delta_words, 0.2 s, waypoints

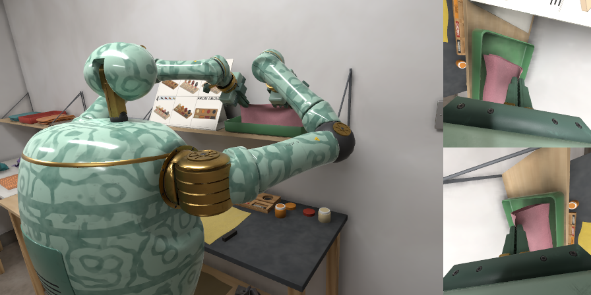R 225 160 966, 47 64 60, -40 77 -50, 2. L 74 159 1079, 46 64 62, 39 -77 50, 2. Base. Camera 613, -2 28 96, 100 9 0

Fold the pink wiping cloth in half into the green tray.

R right 7 down 8 away 8 tipnear 1 tipleft 1 close 2 L right 7 down 7 away 9 tipnear 1 tipleft 1 close 1 B500500500
